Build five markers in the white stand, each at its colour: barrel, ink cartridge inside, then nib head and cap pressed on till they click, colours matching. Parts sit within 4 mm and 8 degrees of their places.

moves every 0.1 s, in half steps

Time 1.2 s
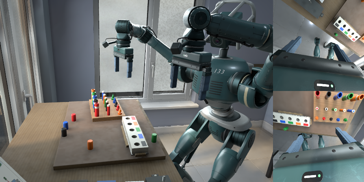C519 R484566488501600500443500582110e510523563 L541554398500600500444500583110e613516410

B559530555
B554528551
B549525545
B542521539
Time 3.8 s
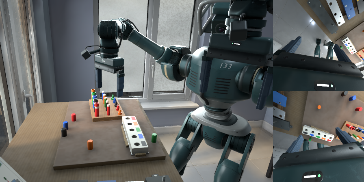C519 R477566431501600501428500569110e482513506 L551538354500600500428500570110e620501378

Re492472501 L500458500e500458500
Re493472499 L500458500e500458500
Re493472499 L500462500e501460498
R500500500e493476499 L500468500e501464498
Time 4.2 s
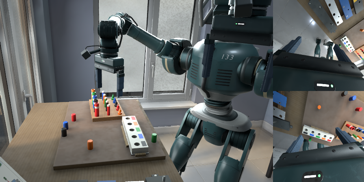C519 R477566431501600501428500569110e481507506 L551529354500600500428500570110e620492378

Re496480499 L500474500e500470500
Re496486499 L500478500e500478500
R500498500 L500482500e500484500
L500488500e500490500
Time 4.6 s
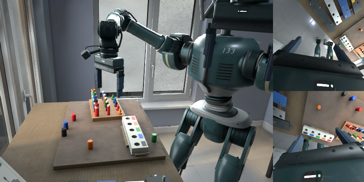C519 R477566431501600500428500569110e480504506 L551524354500600500428500570110e620487378

hold
hold
R493506515500500500460
R485514534500502500460
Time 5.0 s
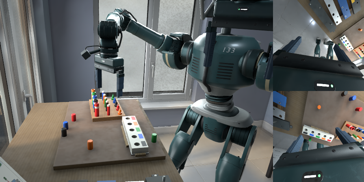C519 R477566432501600501428500569106e479504507 L551524354500600500428500570110e620486378

R476526553500508500460
R472532568500518500460
R468538575500526500460
R467538580500532500460e491536576 L500500500
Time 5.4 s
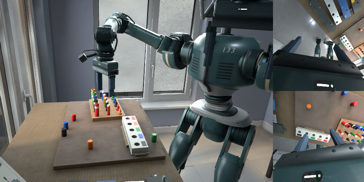C519 R471573445501600500436500577070e477508520 L551524354500600500428500570110e620486378

R466540581500536500466e494544579
R466540581500538500500e498548577
R466540581502536501500e504550576
R465538583502536501500
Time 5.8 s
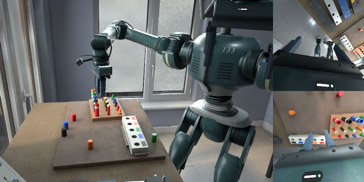C519 R464581462500600500459500591036e477518536 L551524354500600500428500570110e620486378

R465540583500536500500
R467542580500536500500e517550567
R472542568502532501500
R478540552502526501500
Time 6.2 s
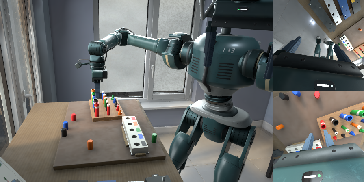C519 R457590478500600500483500599036e480528550 L551523354500600500428500570110e620486378

R487534528500516500500
R494530513500508500500
R499520504
R500510500
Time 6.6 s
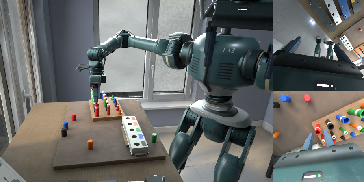C519 R456596483500600500491500600036e481530552 L551524354500600500428500570110e620486378

hold
R500500500
R500500500
hold
R501502498
R501512498
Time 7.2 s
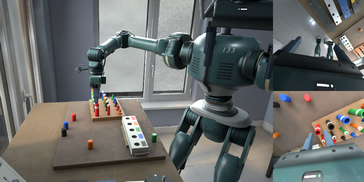C519 R456597482500600500491500600036e481530552 L551524354500600500428500570110e620486378

R503526497
R501532496
R500532497
R500524500
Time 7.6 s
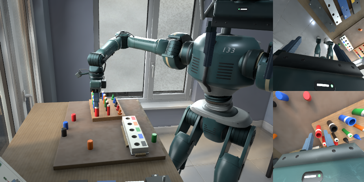C519 R456602482500600500491500600036e480531551 L551524354500600500428500570110e620486378

R502516501
R500506500
hold
hold
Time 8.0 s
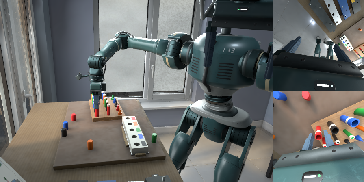C519 R456605482500600500491500600036e480531550 L551524354500600500428500570110e620486378

R500500500500500500480
hold
hold
hold
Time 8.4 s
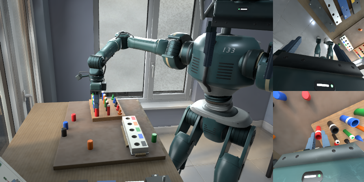C519 R456605482500600500491500600020e480531550 L551524354500600500428500570110e620486378

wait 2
R500488500500500500494
R500468500
R503442500
R508420499
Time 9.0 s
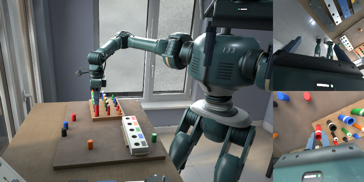C519 R456598482500600500491500600020e481531552 L551524354500600500428500570110e620486378

R526414493
R552420488
R575442482
R595472478
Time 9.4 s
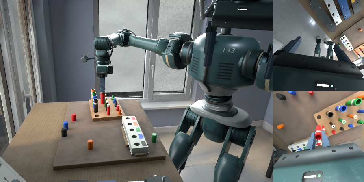C519 R466582480500600500491500600020e482529553 L551524354500600500428500570110e620486378

R603500474
R604520475
R595530478498500499500
R579536483
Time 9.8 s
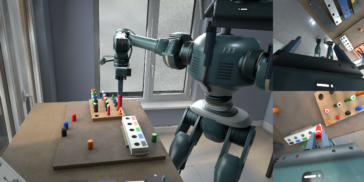C519 R487585475499600500491499600020e480528550 L551524354500600500428500570110e620486378

R556538487
R530536492
R511528496
R503516500
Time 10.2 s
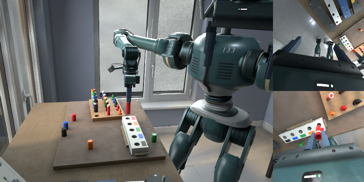C519 R494592473500600500491500600020e478528546 L551524354500600500428500570110e620486378

R500508500
hold
hold
hold
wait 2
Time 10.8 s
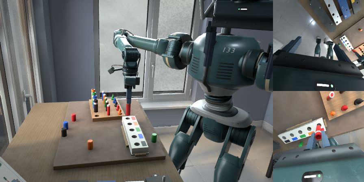C519 R495593473500600500491500600020e478528546 L551524354500600500428500570110e620486378

R500510503e501496498
R499518504
R499518504
R499516502
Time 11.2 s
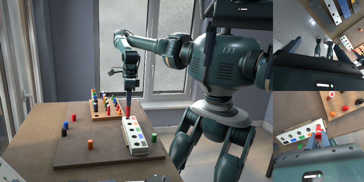C519 R494596474500600500491500600020e478528546 L551524354500600500428500570110e620487378

R500518500
R500520500500502500500
R500520500500516500500
R500518500500530500500
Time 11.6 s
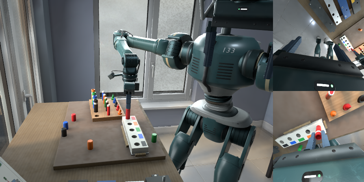C519 R494600474500600500498500600020e478529546 L551524354500600500428500570110e620486378

R500518500500538500500
R498520499499536502500
R500520500500526500500
R500516500500514500500
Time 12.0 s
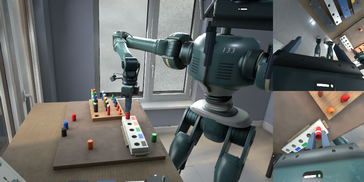C519 R494604474500600500520500598020e478531545 L551524354500600500428500570110e620486378

hold
hold
hold
R500504500500500500515
hold
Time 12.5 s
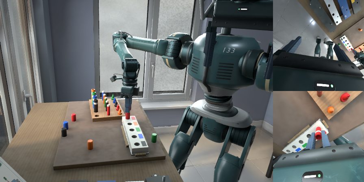C519 R494605474500600500522500598025e477531544 L551524354500600500428500570110e620486378

hold
hold
hold
hold
R499488502
